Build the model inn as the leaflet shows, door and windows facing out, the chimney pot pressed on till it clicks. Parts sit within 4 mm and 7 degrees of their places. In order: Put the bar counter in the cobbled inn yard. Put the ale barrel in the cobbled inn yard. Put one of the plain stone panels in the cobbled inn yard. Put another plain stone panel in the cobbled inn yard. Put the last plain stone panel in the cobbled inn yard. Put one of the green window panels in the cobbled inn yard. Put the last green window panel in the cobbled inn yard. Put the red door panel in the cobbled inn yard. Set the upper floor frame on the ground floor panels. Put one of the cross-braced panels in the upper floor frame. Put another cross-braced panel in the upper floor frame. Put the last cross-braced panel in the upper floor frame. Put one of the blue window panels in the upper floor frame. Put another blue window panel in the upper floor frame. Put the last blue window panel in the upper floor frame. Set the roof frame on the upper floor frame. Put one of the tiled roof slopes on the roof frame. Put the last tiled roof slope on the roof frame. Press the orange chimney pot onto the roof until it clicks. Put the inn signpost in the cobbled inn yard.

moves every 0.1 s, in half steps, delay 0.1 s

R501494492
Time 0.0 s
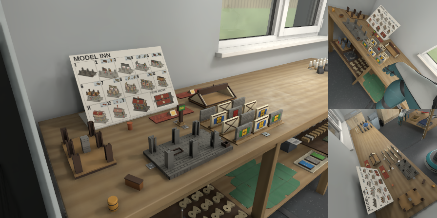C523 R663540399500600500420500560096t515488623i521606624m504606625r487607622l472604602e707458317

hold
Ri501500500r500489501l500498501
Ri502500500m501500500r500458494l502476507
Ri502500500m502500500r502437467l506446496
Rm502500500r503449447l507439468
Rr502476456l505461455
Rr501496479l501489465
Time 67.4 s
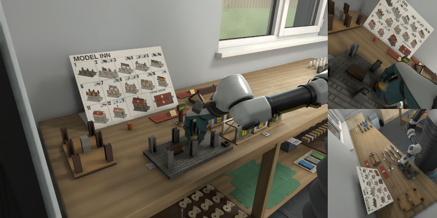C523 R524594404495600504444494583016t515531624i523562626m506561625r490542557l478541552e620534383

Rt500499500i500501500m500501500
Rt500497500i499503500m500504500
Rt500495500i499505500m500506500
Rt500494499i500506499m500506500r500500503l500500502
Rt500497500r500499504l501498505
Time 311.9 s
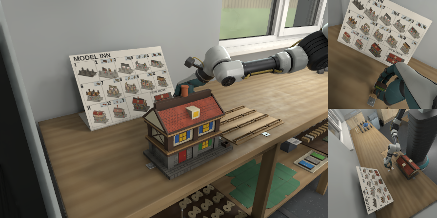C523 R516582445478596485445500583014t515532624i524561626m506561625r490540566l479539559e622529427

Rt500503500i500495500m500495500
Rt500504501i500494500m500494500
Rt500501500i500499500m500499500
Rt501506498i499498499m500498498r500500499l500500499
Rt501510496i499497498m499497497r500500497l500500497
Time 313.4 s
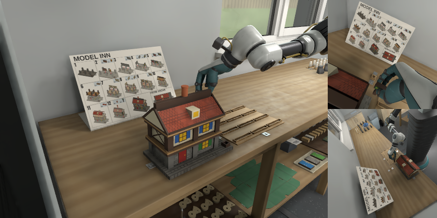C523 R541566426478596485445500583008t515533624i524556625m506556625r491541557l479540552e640520440

R584502422
R571502429i499495499r499501499l500501499
R552502442
R533504456
R513514459r500502499
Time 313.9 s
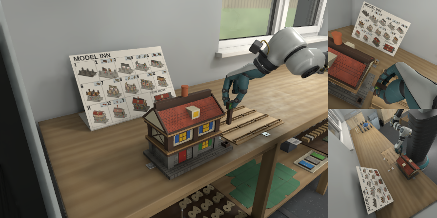C523 R555567412478596485445500583008t515533624i524556626m506556625r490542556l478541551e655531424

R492530449
R476540446
R467538456
R470524474
R483512489
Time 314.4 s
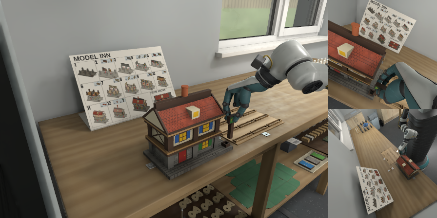C523 R550575402478596485445500583008t515533624i524556626m506556625r490543556l478541551e654543402

hold
hold
hold
R500498502498500500500
R498500504496500502500
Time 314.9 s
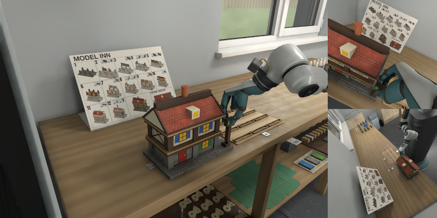C523 R550576403478596484444501583008t515533624i524556626m506556625r490543556l478541551e653543401

R496506504
R498510500
R498514498
R500512496
R500514498
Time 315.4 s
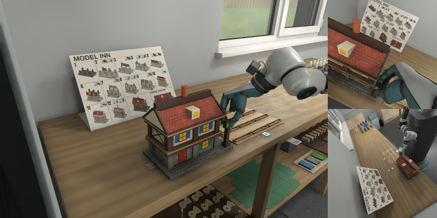C523 R549579403477596483444501583008t515533624i524556626m506556626r490543556l478541551e654542403

R500512498
hold
hold
R500500498
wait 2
Rt500505499i500498499m500498499
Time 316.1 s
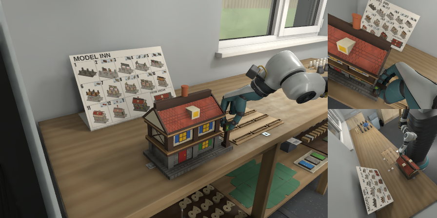C523 R549580403477596483444501583008t515533624i524556626m506556626r490543556l478541551e654542402

R500498498t499500500i500500501m500499500
Rt500498500i500502500m500502500
Rt500496500i500504500m500504500
Rt500492500i500511499m500511500r500499502l500499501
Rt500494500i500509500m500509500r500496504l501497503
Rt500498500m500505500r500499505l500498505
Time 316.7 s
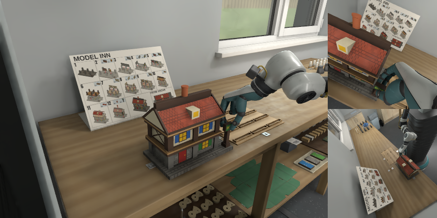C523 R550581403477596483444501583022t514527625i524564626m506564626r490543557l478541552e654542402

Ri500501500r500499503l500499503
Rr500501505l500500502
Rl501500502
hold
Rr500500502
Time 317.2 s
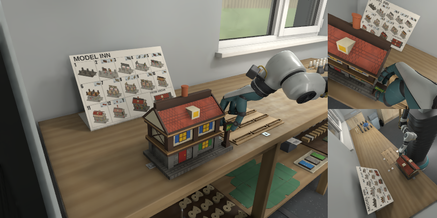C523 R550581403477596483444501583025t515527625i524566626m506566626r490541564l479539557e654542402

R508490503l500500502
R521478510r500499501
R537466517r500499501l500500502
R547456519
R549454517
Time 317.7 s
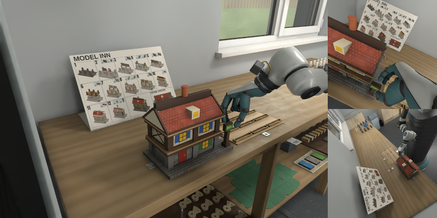C523 R556575406477596483444501583025t515527625i524566626m506566626r490540566l479539559e659538411

R543458513
R538462505
R536462501500502500500
R534462496
R534464496
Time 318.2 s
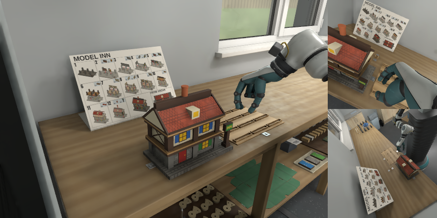C523 R566565409477596483445501584025t515527625i524566626m506566626r490540566l479539559e666529422

R528470496500502498500
hold
R502494496
R496498496502500500500
hold
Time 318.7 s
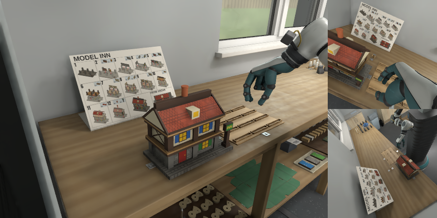C523 R570562409477596483446502584025t515527625i524566626m506566626r490540566l479539559e668526425

R498498496
hold
hold
hold
hold
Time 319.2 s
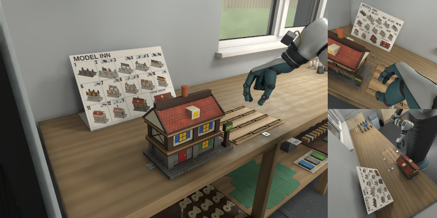C523 R570562409477596484446501584025t515527625i524566626m506566626r490540566l479539559e669527425

hold
hold
hold
hold
hold
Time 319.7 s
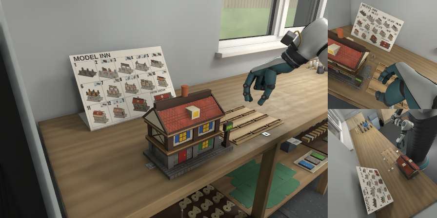C523 R570562409477596484446501584025t515527625i524566626m506566626r490540566l479539559e669527425

hold
hold
hold
hold
hold
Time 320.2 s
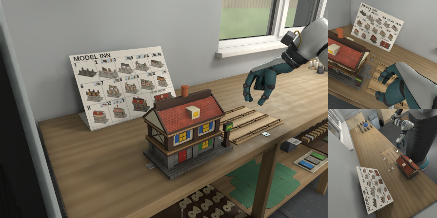C523 R570562409477596484446501584025t515527625i524566626m506566626r490540566l479539559e669527425

hold
hold
hold
hold
hold
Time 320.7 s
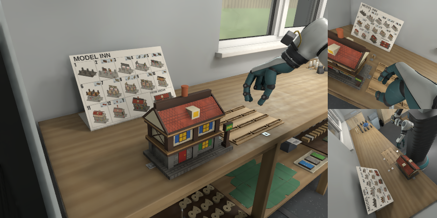C523 R570562409477596484446501584025t515527625i524566626m506566626r490540566l479539559e669527425

hold
hold
hold
hold
hold
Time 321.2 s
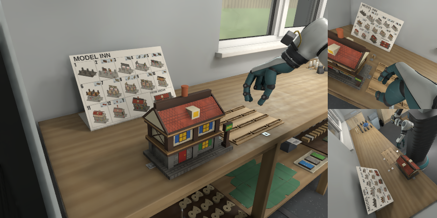C523 R570562409477596484446501584025t515527625i524566626m506566626r490540566l479539559e669527425

done
